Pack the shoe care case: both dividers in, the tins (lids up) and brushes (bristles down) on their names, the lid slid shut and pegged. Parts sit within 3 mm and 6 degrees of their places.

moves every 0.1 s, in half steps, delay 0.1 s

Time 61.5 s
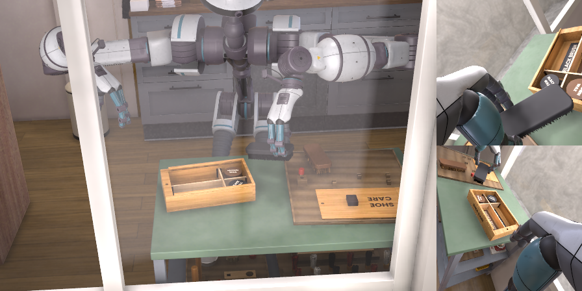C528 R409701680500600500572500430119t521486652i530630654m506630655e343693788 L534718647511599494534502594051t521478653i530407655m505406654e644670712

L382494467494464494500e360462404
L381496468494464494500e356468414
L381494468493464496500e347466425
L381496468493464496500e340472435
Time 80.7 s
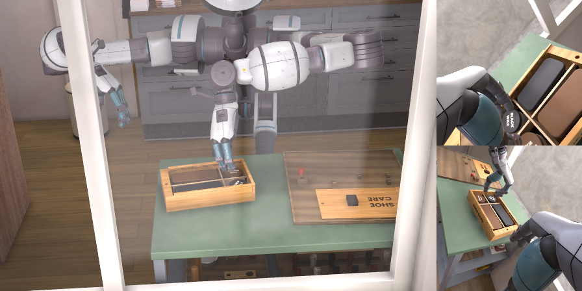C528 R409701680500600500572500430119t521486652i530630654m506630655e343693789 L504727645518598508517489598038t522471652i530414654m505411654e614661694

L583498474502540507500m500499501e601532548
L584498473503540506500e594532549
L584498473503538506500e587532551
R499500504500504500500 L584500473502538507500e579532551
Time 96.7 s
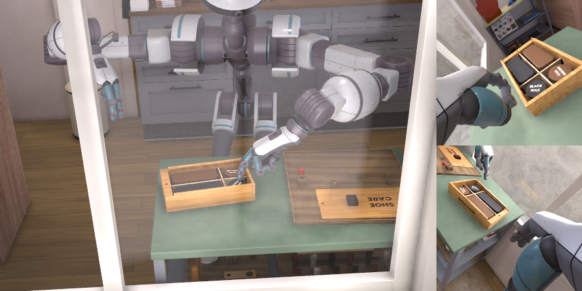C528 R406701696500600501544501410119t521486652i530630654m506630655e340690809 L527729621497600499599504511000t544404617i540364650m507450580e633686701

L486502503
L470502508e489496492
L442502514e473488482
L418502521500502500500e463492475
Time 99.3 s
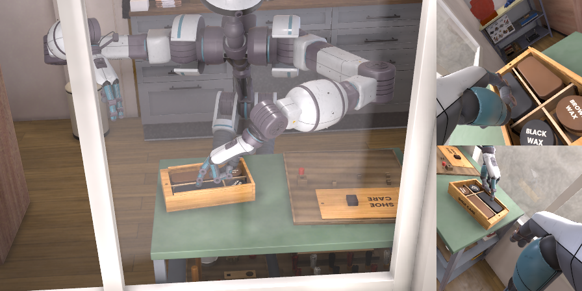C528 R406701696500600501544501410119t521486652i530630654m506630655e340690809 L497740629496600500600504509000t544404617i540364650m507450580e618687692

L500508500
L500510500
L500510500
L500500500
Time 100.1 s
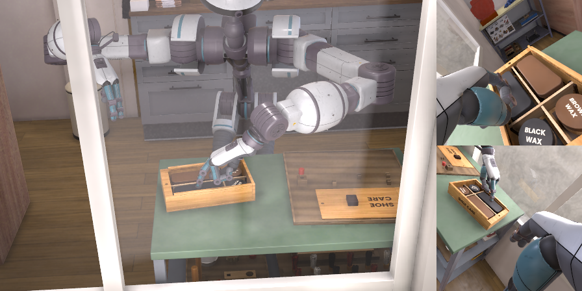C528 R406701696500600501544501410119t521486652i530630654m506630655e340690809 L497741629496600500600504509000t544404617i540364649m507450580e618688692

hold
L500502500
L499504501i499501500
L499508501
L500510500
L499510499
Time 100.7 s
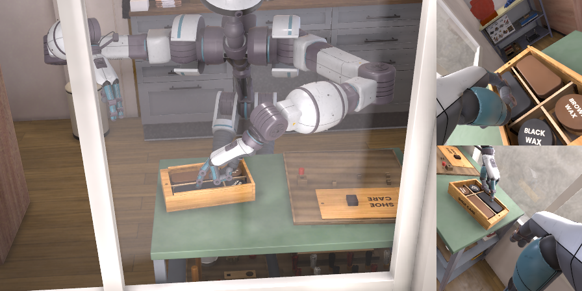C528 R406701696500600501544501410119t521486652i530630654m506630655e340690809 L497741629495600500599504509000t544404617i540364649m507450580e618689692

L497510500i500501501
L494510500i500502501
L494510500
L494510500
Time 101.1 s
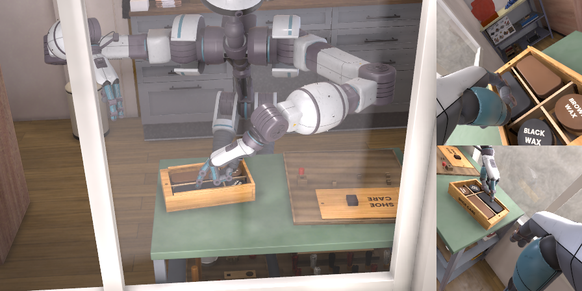C528 R406701696500600501544501410119t521486652i530630654m506630655e340690809 L496741629494600500599506509000t544404617i540364649m507450580e619689692

Li501500501
hold
L497508500
L499504501i501499499
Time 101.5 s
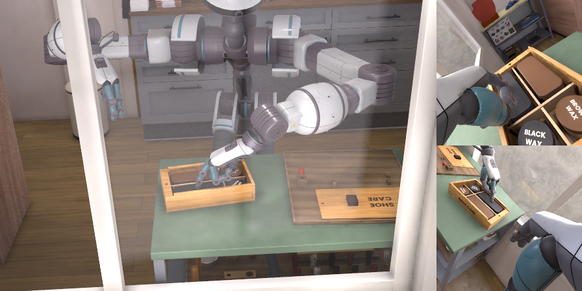C528 R406701696500600501544501410119t521486652i530630654m506630655e340690809 L496741629494600500599506509000t544404617i540365651m507450580e618689692

L499500501i501498499
L497490500
L499476499i501500500
L500452492i500501500e491472497
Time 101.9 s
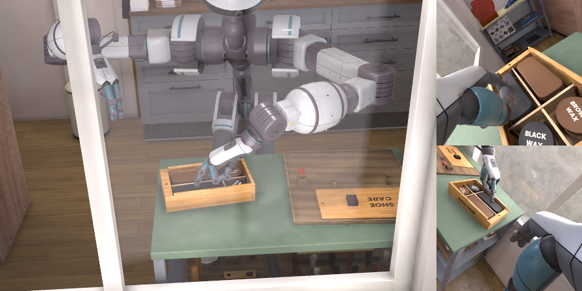C528 R406701696500600501544501410119t521486652i530630654m506630655e340690809 L496740629495600500599505509000t544404617i541363650m507450580e618689692

L502438480e487466496
L505446455i499500500e476478491
L509472433e461492482
L506490439
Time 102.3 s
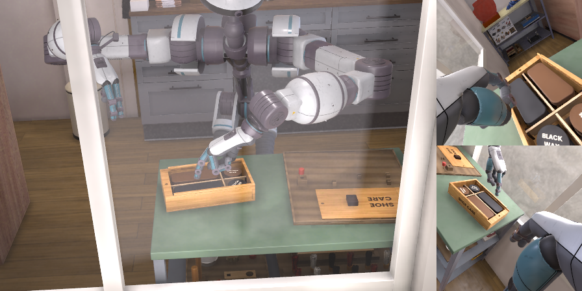C528 R406701696500600500544500410119t521486652i530630654m506630655e340690809 L497729621496600500600504509000t544404617i540364650m507450580e613684690

L503498459
L501500482
hold
hold
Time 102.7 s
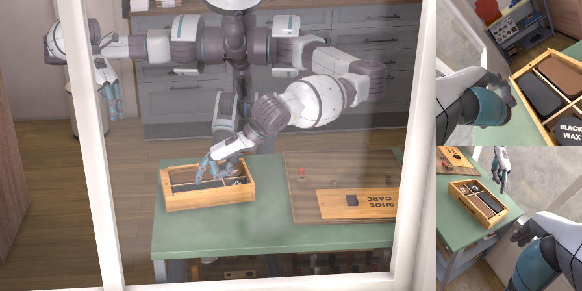C528 R406701696500600501544501410119t521486652i530630654m506630655e340690809 L497729616496600501600504509000t544404617i540364650m507450580e610684688

hold
hold
L500500500t500508510i499501501m500501505
Lt496534529i495503502m500500527
Lt489566537i492506503m499468563
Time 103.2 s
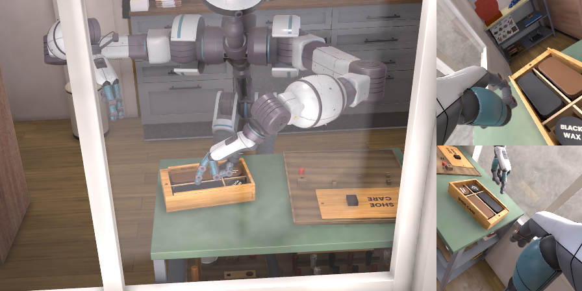C528 R406701696500600501544501410119t521486652i530630654m506630655e340690809 L497729616496600500600504509000t544414629i538365651m507452589e610684688

Lt483587526i492507503m499428565
Lt484570509i495504502m499431542
Lt487547497m499457511
Lt493523495i499500500m500479500
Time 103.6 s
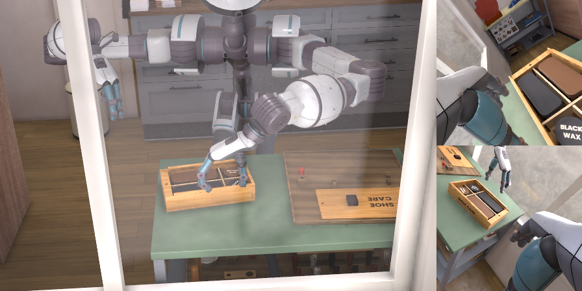C528 R406701696500600501544501410119t521486652i530630654m506630655e340690809 L497729616496600500600504509106t525503655i530370653m506382655e610684688

Lt496511497m500488499
Lm500492500
hold
Lt500495501i500503501m500501500
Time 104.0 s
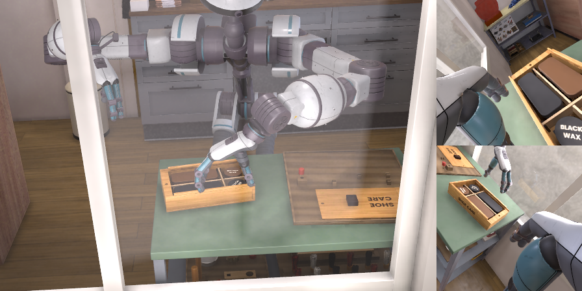C528 R406701696500600501544501410119t521486652i530630654m506630655e340690809 L497729616496600500600504509119t521514652i530370653m506370655e610684688

L508498500t500492501i500508501m500506500
L520494500t500489501i500511501m500509500
L547494501500502500500t500489500i500511500m500510500
L574494501499504499500t500489500i500510500m500510500e548502522
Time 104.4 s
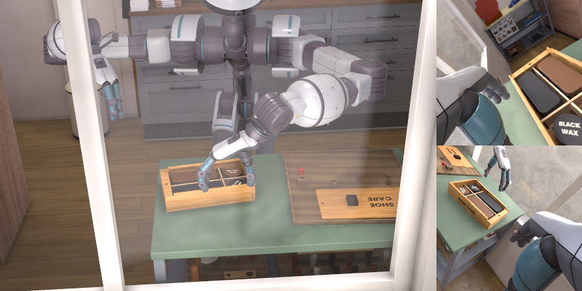C528 R406701696500600501544501410119t521486652i530630654m506630655e340690809 L501728616496600500600504509101t522502653i530382655m506379655e613684689

L598496502t500490500i500510500m500511500e563502530
L612496502501504499500t500490500i500511500m500511500e566500536
L617496502501504499500t500489500i500511500m500511500e566500538
L616498503501504499500t500489500i500511500m500511500e563504538
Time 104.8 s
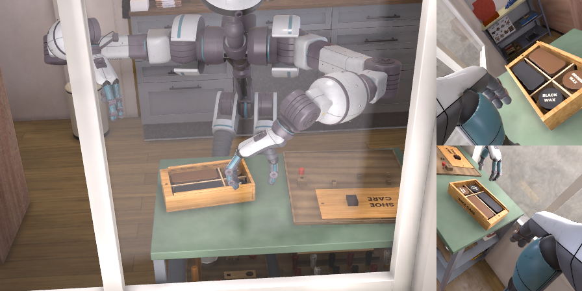C528 R406701696500600500544500410119t521486652i530630654m506630655e340689809 L523727616497600500600503506074t522489653i530396655m506393654e626684696

L616500503500504497500t500489500i500511500m500511500e560506538
L616496501500504497500t500491500i500511500m500511500e553506534
L617496502500504497500t500492500i500505500m500510500e550504537
L617498502503504497500t500498500i500504500m500505500e544506535
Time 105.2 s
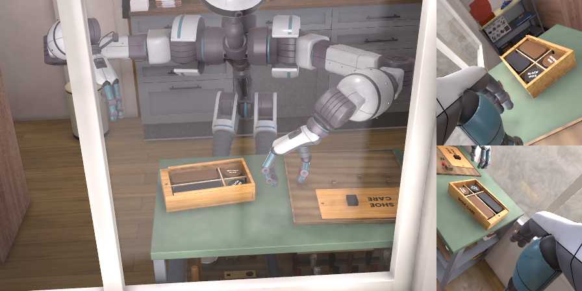C528 R406701696500600501544501410119t521486652i530630654m506630655e340690809 L547727616498600499600502503049t522477653i530409655m506407655e638686704

L617494502501504499500t500498500m500503500e543498536
L617502502503504497500i500503500e539504535
L616494501500504497500t500501500i500501500e535500530
L615500502500506497500t499500500e532502531
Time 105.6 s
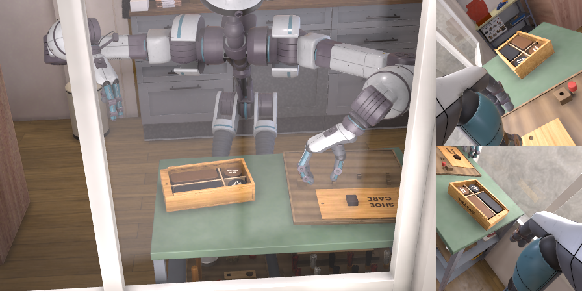C528 R406701696500600501544500410119t521486652i530630654m506630655e340690809 L571726617499600500600501500045t522476653i530411655m506409655e647687712

L600520502t500498500i500499500e529508528
L578544500t500498500
L545554499501502499500
L520544500
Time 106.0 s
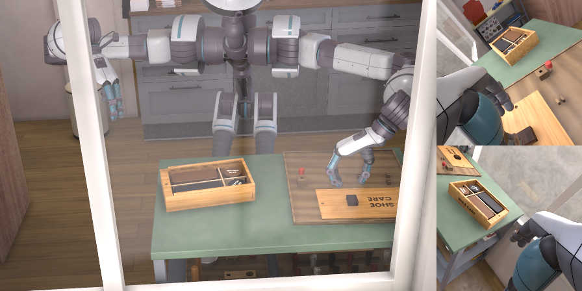C528 R406701696500600500544500410119t521486652i530630654m506630655e340690809 L587732617499600499600501498044t521474653i530410655m506409655e651688716

L503524500
L499508501500500497500
hold
hold
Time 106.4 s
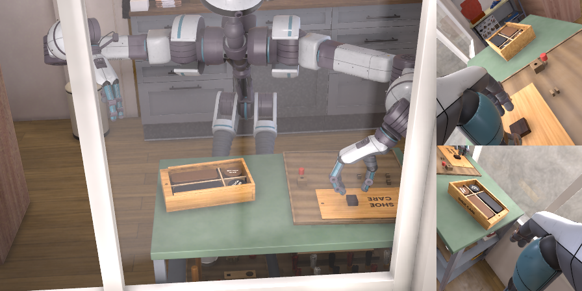C528 R406701696500600501544501410119t521486652i530630654m506630655e340690809 L588736617500600500600500498044t521474653i530410655m506409655e652691716

L500510500
L499520499
L499534501
L499540501501500501500e501508501
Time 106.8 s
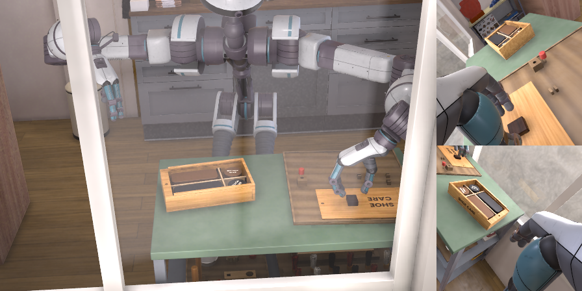C528 R406701696500600501544501410119t521486652i530630654m506630655e340690809 L588738617500600500600500497044t521474653i530410655m506409655e652692716

L500538500
L500524500
L500514500
hold
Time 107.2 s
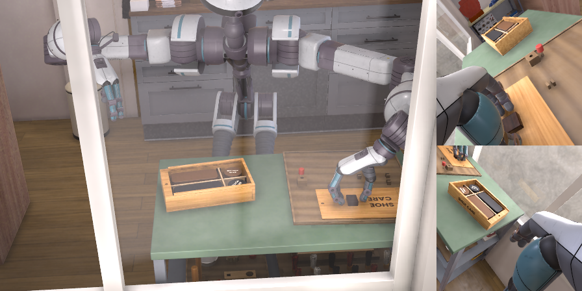C528 R406701696500600501544501410119t521486652i530630654m506630655e340690809 L588745617500600501600500497044t521474653i530410655m506409655e652694716

hold
Lt500498500i500502500m500502500
Lt500495500i500505500m500505500
Lt500492500i500508500m500508500
Lt500489500i500510500m500510500
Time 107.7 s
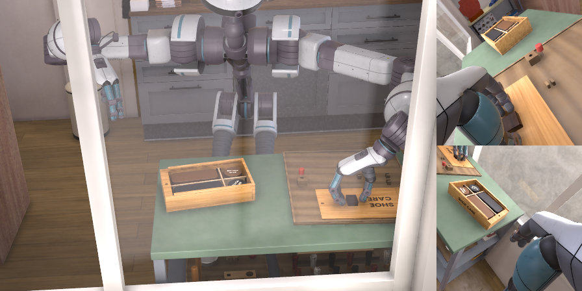C528 R406701696500600501544501410119t521486652i530630654m506630655e340690809 L588745617500600500600500498038t521472653i530414655m506413655e652694716

Lt500489500i500511500m500511500
Lt500490500i500501500m500502500
L500502500t500495498i500503498m500501498
Lt501488496i500507497m500502498
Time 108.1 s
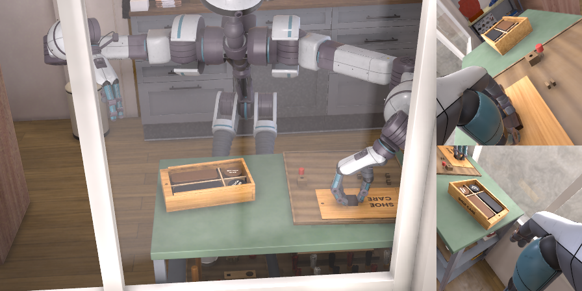C528 R406701696500600501544501410119t521486652i530630654m506630655e340690809 L588745617500600500600500497026t521465654i530419655m506419655e652693716

Lt502484494i500513496m500506497
hold
Lt501483495i500514496m500508497
Lm500507498
hold
L500498500
L500486500
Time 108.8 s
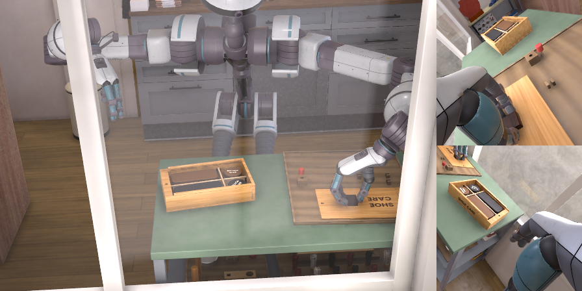C528 R406701696500600501544501410119t521486652i530630654m506630655e340690809 L588745617500600501600500498024t521464653i530420654m506420654e652694716

L500470500
L493438502
L479416502
L446414504500498500500e486464486
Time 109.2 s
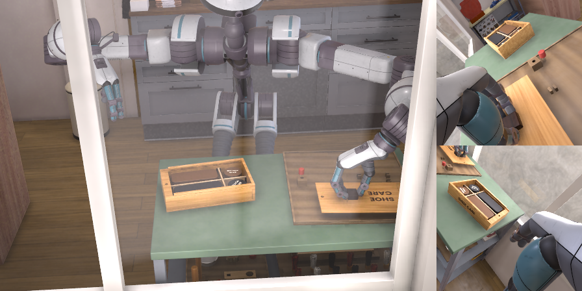C528 R406701696500600501544501410119t521486652i530630654m506630655e340690809 L586735617499600500600501498024t521465653i530421654m506420654e651691716

L415436507
L393464508500496500500
L383486506e468492469
L380498506500496500500e467494471
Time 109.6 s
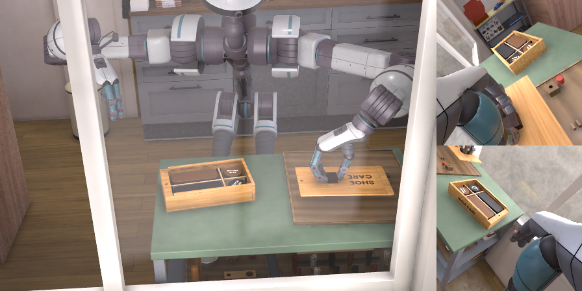C528 R406701696500600501544501410119t521486652i530630654m506630655e340690809 L566726619499600500600501500024t521465653i530421654m506420654e646687711

L379498508500496500500e461494465
L380498509500496500500e458494465
L380496509499496501500e457488467
L379494508499496501500e450492463
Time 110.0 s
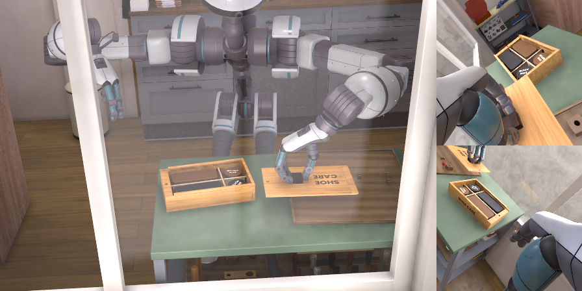C528 R406701696500600501544501410119t521486652i530630654m506630655e340690809 L542726621500600501600500503024t521465653i530421654m506420654e637685704

L381498508499496501500e447492463
L380502509e443494461
L380496506499496501500e437486462
L379498508e431490462
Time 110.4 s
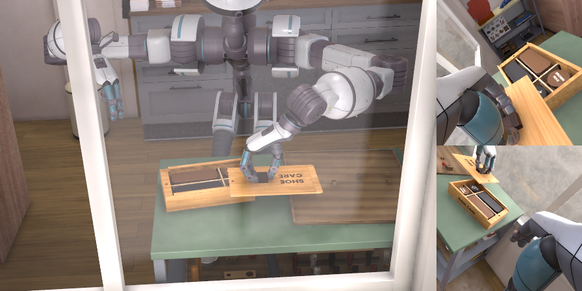C528 R406701696500600501544501410119t521486652i530630654m506630655e340690809 L520726622499600500600501505024t521465653i530421654m506420654e629684698

Re500498503 L380494509499496501500e430488463
L381500511499496501500e430492466
L381500508499496501500e426490467
L380496506500496500500t502482495i499512497e419488469
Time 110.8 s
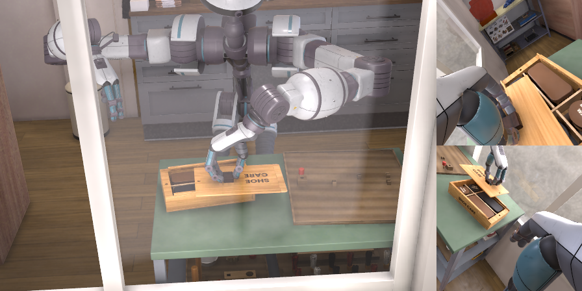C528 R406701696500600501544501410119t521486652i530630654m506630655e340690809 L493726624499600500600501508024t521465653i530421654m506420654e610681689

L380496509500496500500e415488470
L380496509499496501500e412486473
L380496506499496501500e406486476
L380496506499496501500e405488481
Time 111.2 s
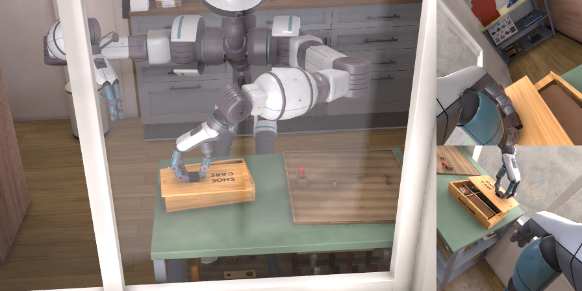C528 R406701696500600501544501410119t521486652i530630654m506630655e340690809 L468725626499600501599501511024t521465653i530421655m506420654e592678683

L380500509499496501500e402490483
L381500508497496500500e396488486
L381498508497496500500e397490492
L381498508499496501500e391494495
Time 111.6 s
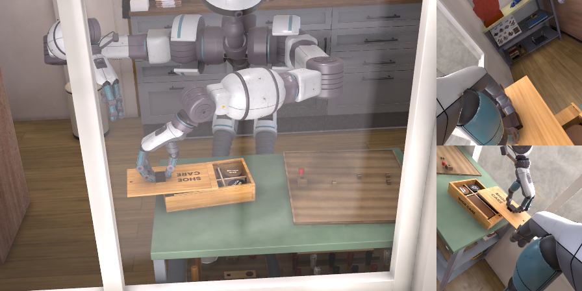C528 R406701696500600501544501410119t521486652i530630654m506630655e340690809 L443726628499600500599501513024t521465653i529421655m506420654e570677680

L380498509499496501500e388494501
L381498508500496500500e384494508
L383502506e381500514
L397516506497496500500
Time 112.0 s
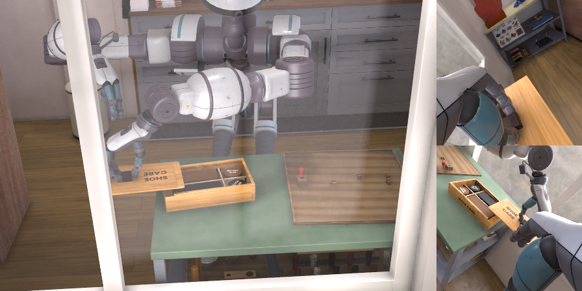C528 R406701696500600501544501410119t521486652i530630654m506630655e340690809 L422725629499600501599501516024t521465653i529421655m506420654e553676681

L417536506
L453540499
L483534497
L501518496
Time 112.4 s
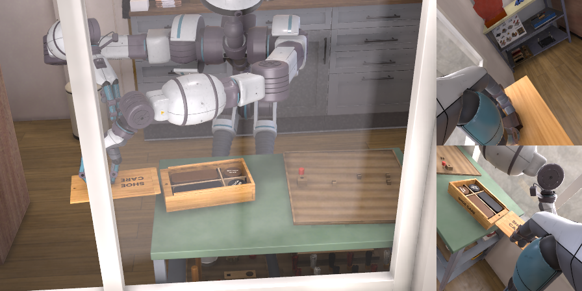C528 R406701696500600501544501410119t521486652i530630654m506630655e340690809 L407733630499600500599501517024t521465653i529421655m506420654e535681684

hold
L501498501
hold
hold
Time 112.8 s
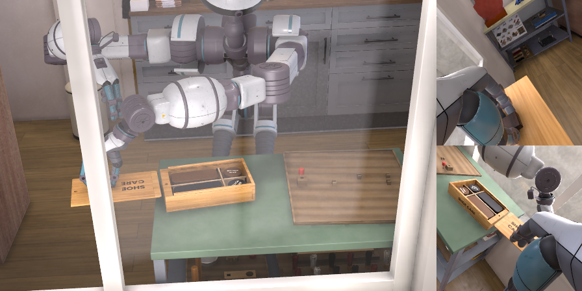C528 R406701696500600501544501410119t521486652i530630654m506630655e341690809 L407734630498600500599502517024t521465653i529421655m506420654e535681683

L506498500501500499500
L508498500504500499500
L511498500
L513498501
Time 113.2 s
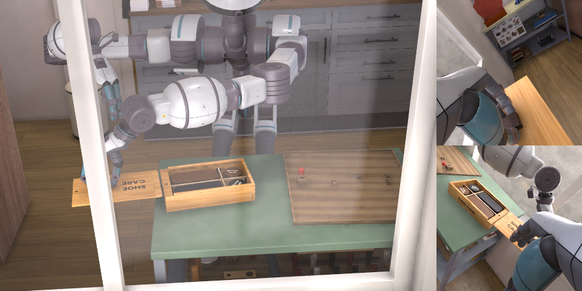C528 R406701696500600501544501410119t521486652i530630654m506630655e340690809 L408734630499600501599501517024t521465653i529421655m506420654e536682683

L513498501
L511498503e513490498
L511500503501500499500
L511498503
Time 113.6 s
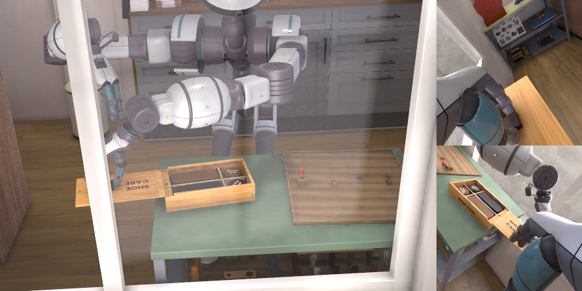C528 R406701696500600501544501410119t521486652i530630654m506630655e340690809 L411734631499600501599501517024t521465653i529421655m506420654e538681683

L511500503
L511500503
L513502504
L511502503
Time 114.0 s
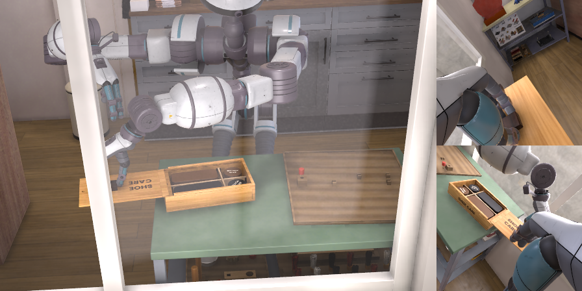C528 R406701696500600501544501410119t521486652i530630654m506630655e340690809 L413734631499600502599501517024t521465653i529421655m506420654e542681682

L511502503
L511500503
L511500503
L513500501
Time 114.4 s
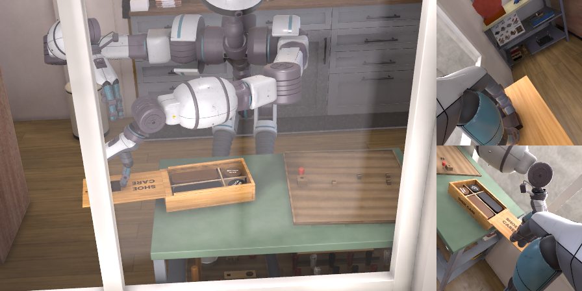C528 R406701696500600501544501410119t521486652i530630654m506630655e340690809 L416735632499600502599501517024t521465653i529421655m506420654e544681681

L511500503
L511498503
L511498503
L511498503
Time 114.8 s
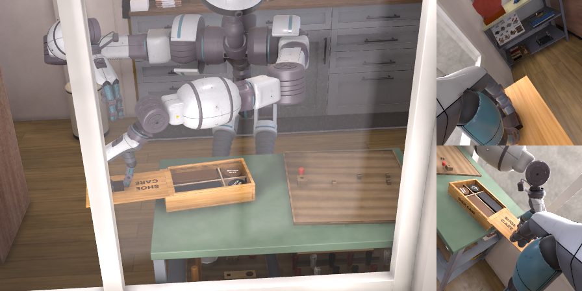C528 R406701696500600501544501410119t521486652i530630654m506630655e340690809 L418735632499600502599501517024t521465653i529421655m506420654e547681681

L511498503
L510498501
hold
hold
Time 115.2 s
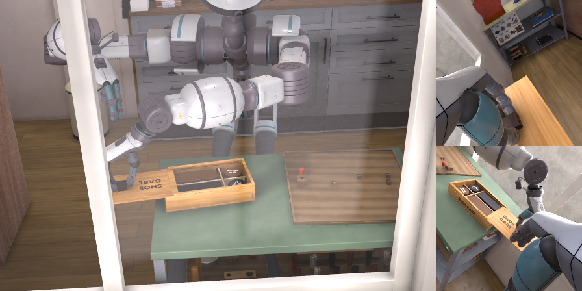C528 R406701696500600501544501410119t521486652i530630654m506630655e340690809 L420735632499600502599501517024t521465653i529421655m506420654e549681681

hold
hold
L511498503
L524498507e527488498
L541498509
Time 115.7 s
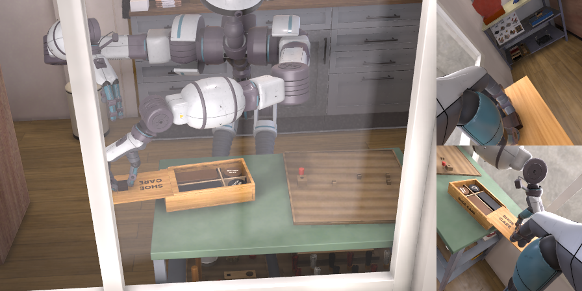C528 R406701696500600501544501410119t521486652i530630654m506630655e340690809 L422735633499600502599500517024t521465653i529421655m506420654e552680680

L553496509
L564498512
L571498513e574494499
L578500514e579492501
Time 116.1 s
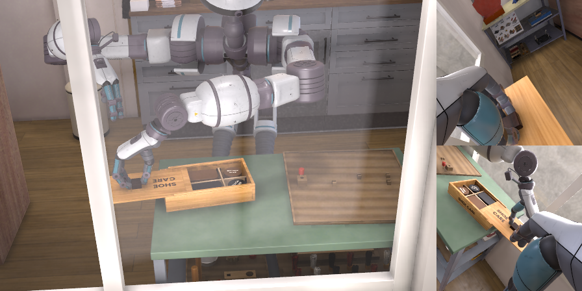C528 R406701696500600501544501410119t521486652i530630654m506630655e340690809 L434735635499600502599501517024t521465653i529421655m506420654e565679680

L581498514501500499500e579494504
L581496514e581494508
L578498514e577496510
L578498514e577498513
